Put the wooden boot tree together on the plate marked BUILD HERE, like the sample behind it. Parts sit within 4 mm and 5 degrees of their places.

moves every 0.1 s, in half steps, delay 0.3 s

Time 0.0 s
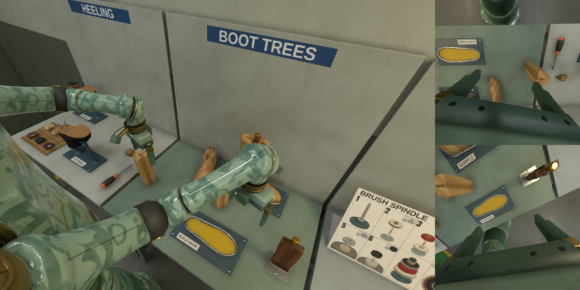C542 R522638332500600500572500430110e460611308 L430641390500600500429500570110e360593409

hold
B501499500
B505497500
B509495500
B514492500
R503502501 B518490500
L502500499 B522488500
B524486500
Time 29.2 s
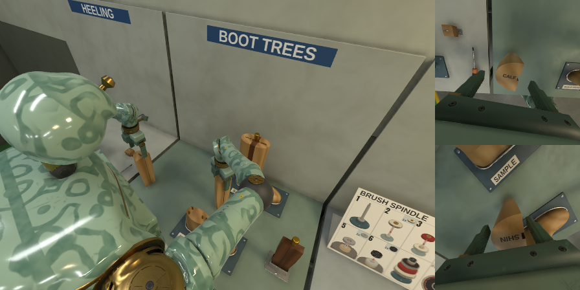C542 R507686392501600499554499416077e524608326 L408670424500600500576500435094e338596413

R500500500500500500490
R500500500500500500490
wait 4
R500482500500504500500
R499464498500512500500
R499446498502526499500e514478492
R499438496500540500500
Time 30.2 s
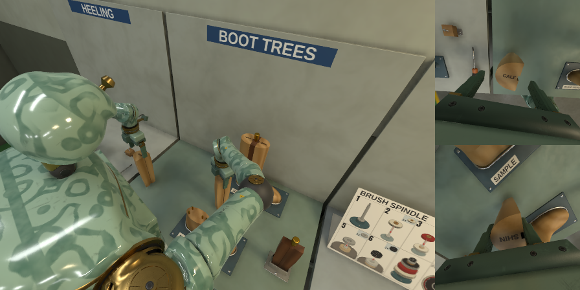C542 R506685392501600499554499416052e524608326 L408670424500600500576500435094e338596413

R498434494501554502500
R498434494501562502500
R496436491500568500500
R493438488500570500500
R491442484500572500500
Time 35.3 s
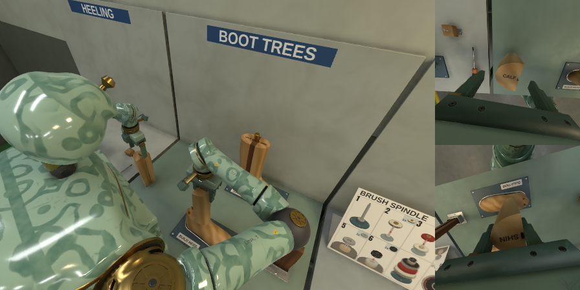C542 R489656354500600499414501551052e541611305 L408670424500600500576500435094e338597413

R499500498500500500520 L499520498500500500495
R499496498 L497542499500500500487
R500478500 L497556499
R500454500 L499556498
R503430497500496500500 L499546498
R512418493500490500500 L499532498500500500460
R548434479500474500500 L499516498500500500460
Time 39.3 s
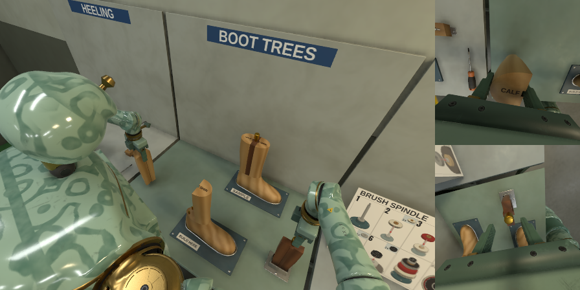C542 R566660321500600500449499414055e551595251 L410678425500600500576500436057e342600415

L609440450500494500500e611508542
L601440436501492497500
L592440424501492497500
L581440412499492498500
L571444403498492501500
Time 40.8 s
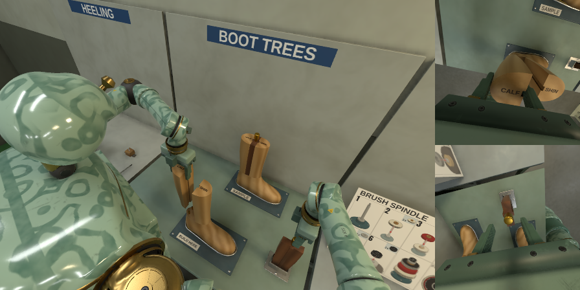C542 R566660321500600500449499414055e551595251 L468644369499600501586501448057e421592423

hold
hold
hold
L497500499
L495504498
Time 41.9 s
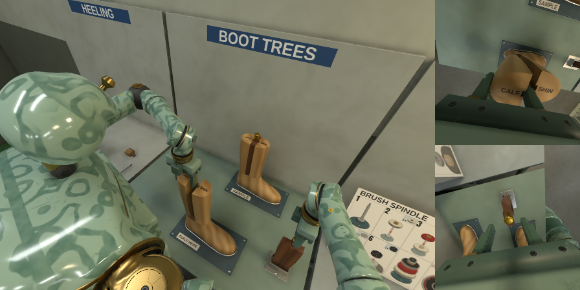C542 R566660321500600500449499414055e551595251 L472649365500600500586500449057e426595421

L497510499
L497508499e498516501
L498508501
L500510500
L500510500
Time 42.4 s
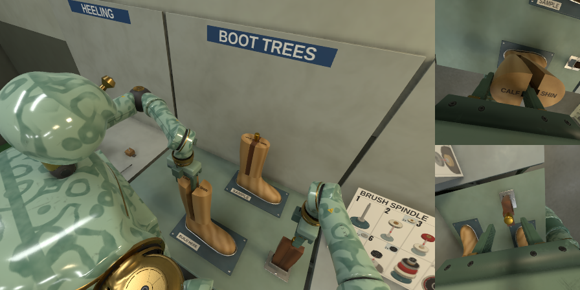C542 R566660321500600500449499414055e551595251 L472652365500600500586500449057e426598421

L499508498
L499504498
hold
hold
L500498500
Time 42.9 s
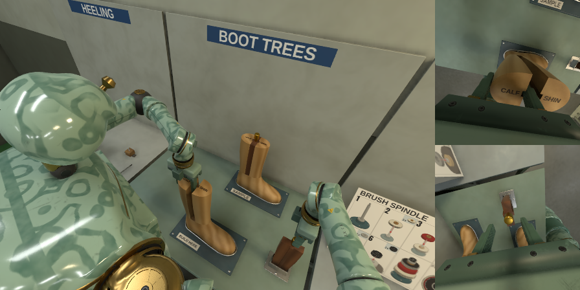C542 R566660321500600500449499414055e551595251 L472655365500600501586500449057e426601420

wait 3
R499518496500500500496 L497498499500500500511
R498538494499500498491 L499496498
R498550494 L499480498
R499550498 L498460501
R500542500 L499438507
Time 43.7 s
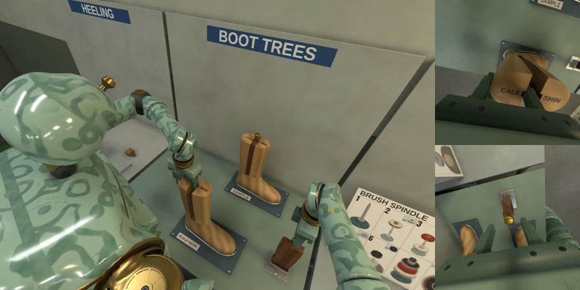C542 R566661321500600500449499414054e551596251 L472655365500600500586500449062e426601420

R498530501500500500460 L497426519
R497516499500500500460 L492434555
R497506499500500500478 L487454591
L486472616
L486480620500500500500e419510528
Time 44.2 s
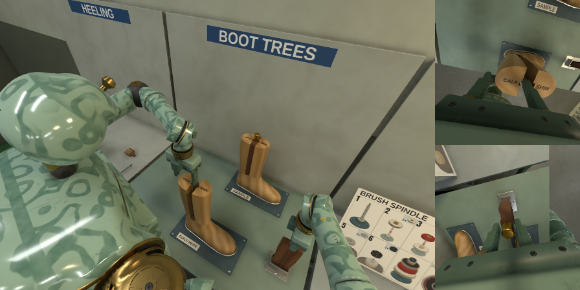C542 R566673321500600499449499414022e551600252 L472643367500600501586500449068e425591421

L486486620e425514522
L486488620e431514517
L485492618
L486494616
L488498606
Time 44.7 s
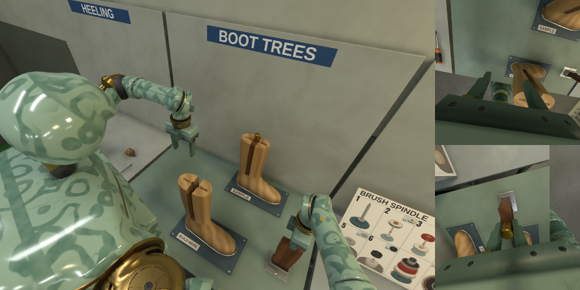C542 R566673321500600499449499414022e551600252 L468635394500600500586499449068e405590429

L489502591
L492508566
L495512547
L499510524
hold
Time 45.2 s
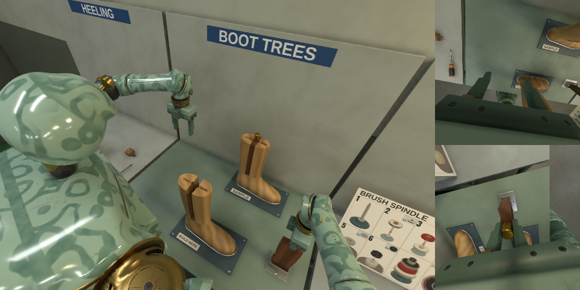C542 R566673321500600499449499414022e551601252 L464633422500600500586499449068e393593431

L500500500
hold
hold
hold
L502500499
hold
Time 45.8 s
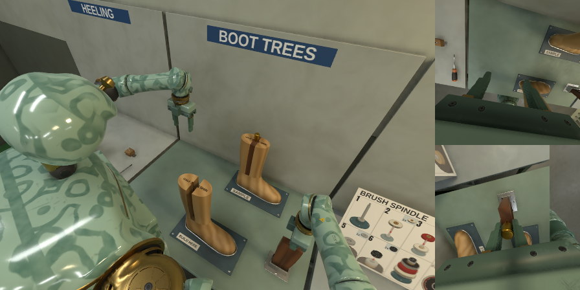C542 R566673321500600499449499414022e551601252 L463635428500600500586500449068e392594431

L503500501
hold
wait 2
R499488498
R499466498
R500438500
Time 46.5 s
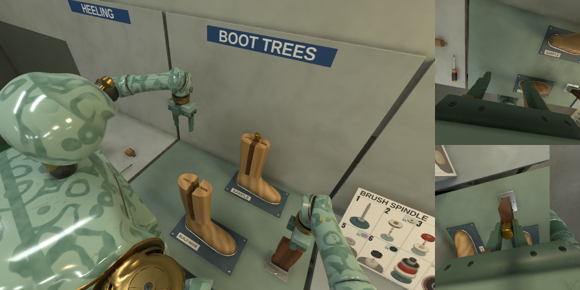C542 R566673321500600499449499414022e551601252 L463635429500600500586500449068e392594431

R497416499500504500500
R490398497500514500500
R480388493500522500500
R463386489500530500500
R447388485502536499500
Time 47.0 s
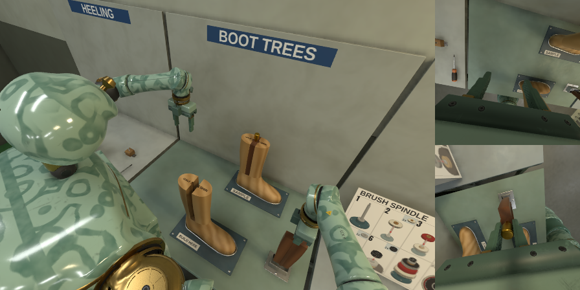C542 R566659320500600499447499415022e551596251 L464635429500600500586500449068e392594431

R433392484502540499500
R422398484500542500500
R416404488500546500500
R410410495500548500500
R404414502501550502500
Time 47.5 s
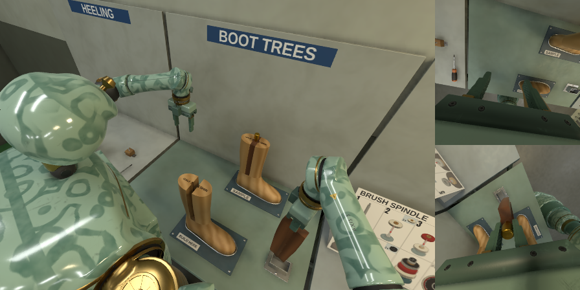C542 R553631317500600500425500434022e549587246 L464635429500600500586500449068e392594431

R400418508501552502500
R399422517500552500500
R398426526500552500500
R398430536500550500500
R398434547501550502500
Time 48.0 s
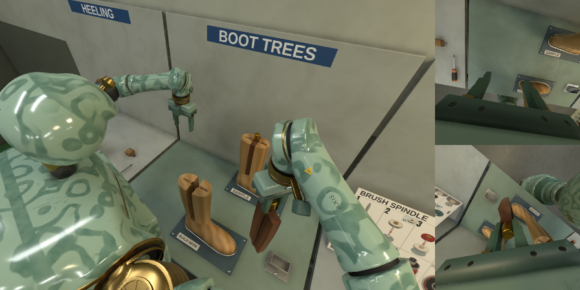C542 R530609317500600499404500473022e549578250 L464635429500600500586500449068e392594431

R403440558501548502500
R406444568500546500500
R410450577500544500500e455448615
R416458587500542500500e445450606
R425470592501536502500
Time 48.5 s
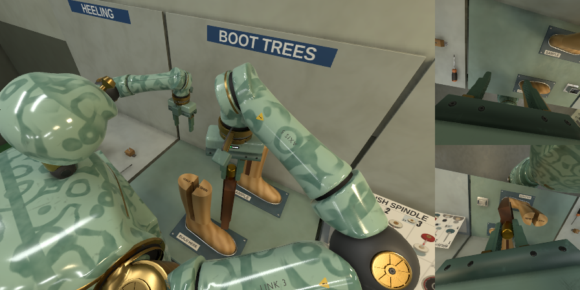C542 R504592328500600499401500516022e547567275 L464635429500600500586500449068e392594431

R436482594501530502500
R452498584502522499500
R465514570502516499500
R479524545
R491526525
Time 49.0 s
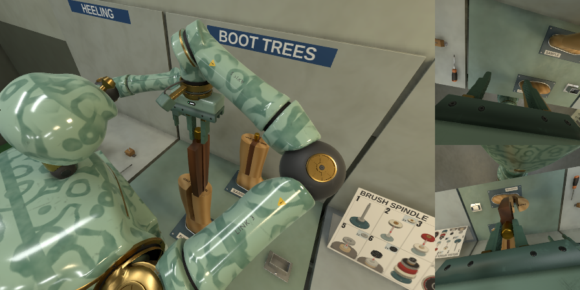C542 R485584351500600498412501547022e534556302 L463635429500600500586500449068e392594431

R497518510
hold
R497500499
hold
hold
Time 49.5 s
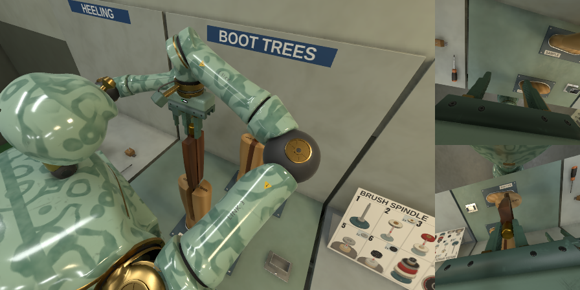C542 R482589359500600499414501551022e529559311 L464635429500600500586500449068e392594431

R498500501500502500500
R496504500
R496506500
R497508499
R499508498
R499508498
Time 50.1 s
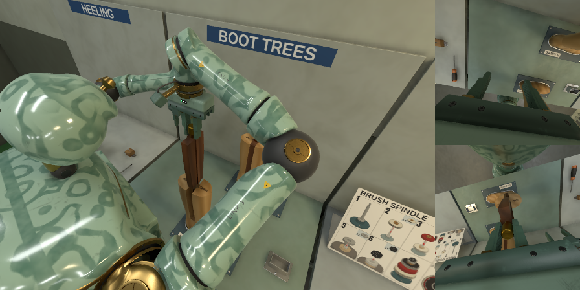C542 R481589359500600499415501552022e529559312 L464635429500600500586500449068e392594431

R500508500
R500508500
R499508498
R499508498
R499508498
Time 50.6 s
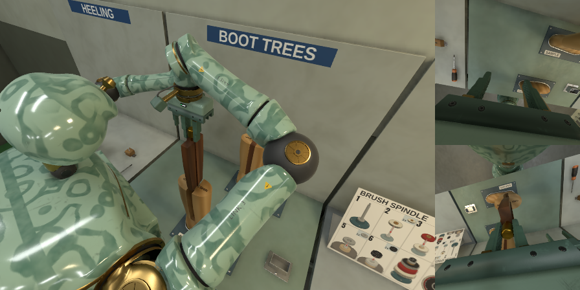C542 R481592359500600499414501552022e529561312 L464635429500600500586500449068e392594431

R499508498
hold
hold
hold
hold
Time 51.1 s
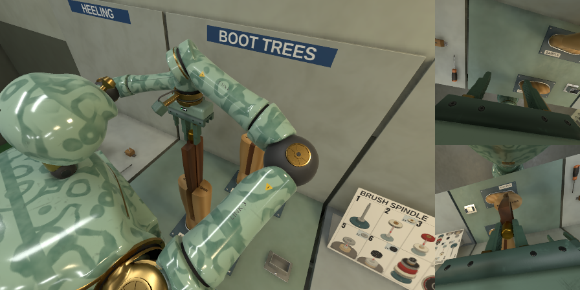C542 R481595359500600499414501552022e530563312 L464635429500600500586500449068e392594431

hold
R499498496
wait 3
R499520498
R499544498
R499566498
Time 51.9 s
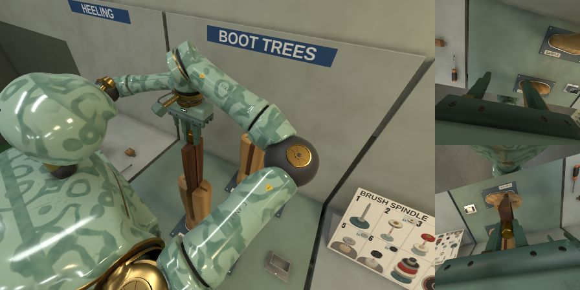C542 R481595359500600499415501552022e530563312 L464635429500600500586500449068e392594431

R500576500498500501500e517562510
R499584498
R499586498
R499586498
R499586498
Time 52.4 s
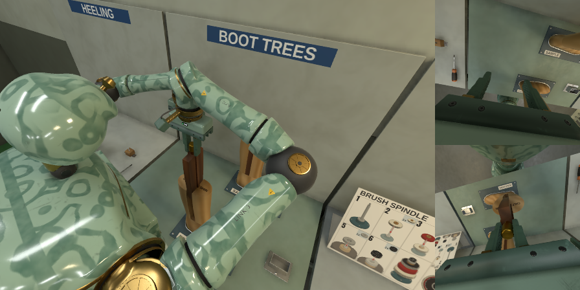C542 R481607359500600499414501552022e533573314 L464635429500600500586500449068e392594431

R497584499
R497580499
R499570498
R499558498
R499540498
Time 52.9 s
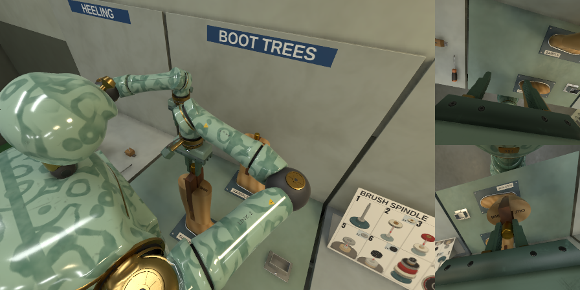C542 R481631359500600499414501552022e536589315 L464635429500600500586500449068e392594431

R499528498e501528497
R499514498e501518497
hold
hold
hold
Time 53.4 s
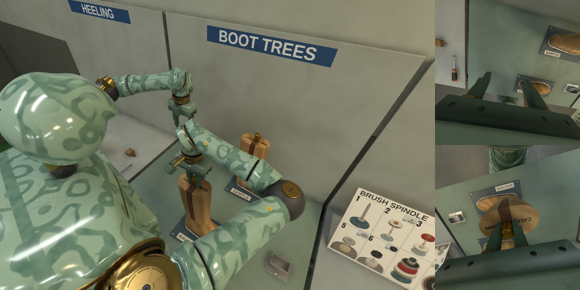C542 R481645359500600499414501552022e537598314 L464635429500600500586500449068e392594431

R500498500500500500500
hold
L499498498
hold
R499500498500500500538
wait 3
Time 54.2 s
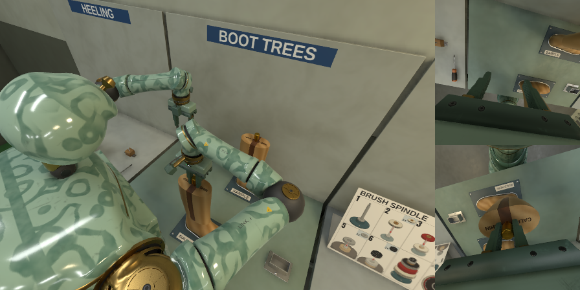C542 R481645359500600499414501552022e536599314 L464635429500600500586500449068e392594431

R499492498
R499476498
R499456498
R503436497
R521428487
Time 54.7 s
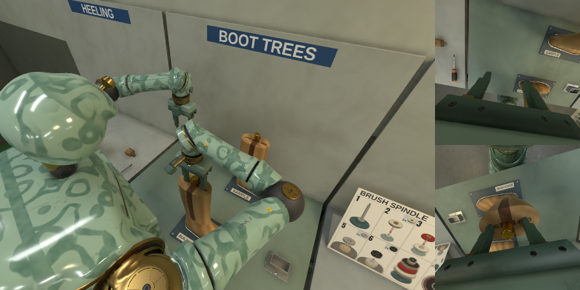C542 R481644359500600498414501552060e537598314 L463635429500600500586500449068e392594431

R552438468
R578454452
R591468442
R589478443
R578488452
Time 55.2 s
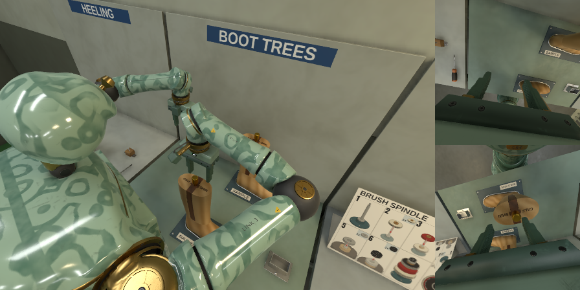C542 R488628355500600499414501552060e540588310 L463635429500600500586500449068e392594431

R564496461
R548506470
R530510479
R513508490
hold
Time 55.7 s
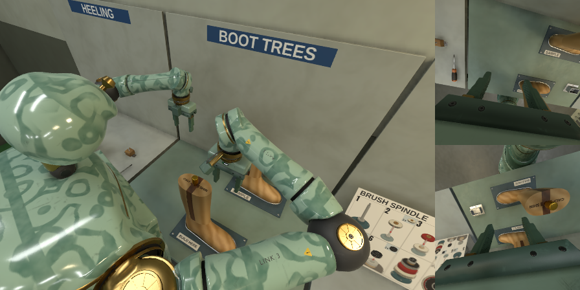C542 R508624343499600499414500552060e549584287 L463635429500600500586500449068e392594431

hold
hold
hold
hold
hold
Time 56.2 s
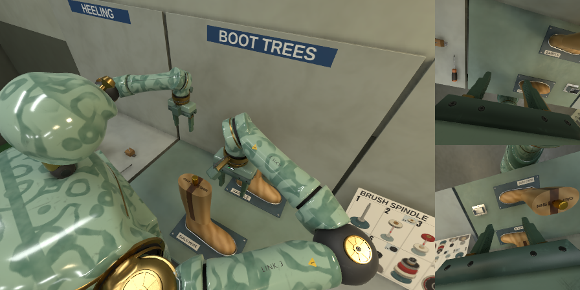C542 R511626341500600499414501552060e550585282 L463635429500600500586500449068e392594431

hold
hold
hold
hold
hold
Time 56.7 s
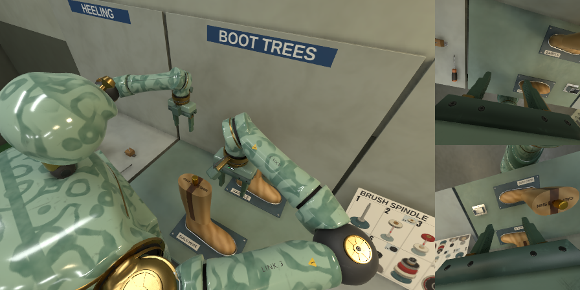C542 R511626341500600499414501552060e550585283 L463635429500600500586500449068e392594431

hold
hold
hold
hold
hold
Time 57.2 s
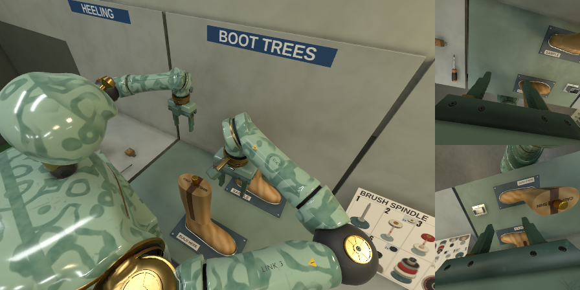C542 R511626341500600499414501552060e550585283 L464635429500600500586500449068e392594431

done
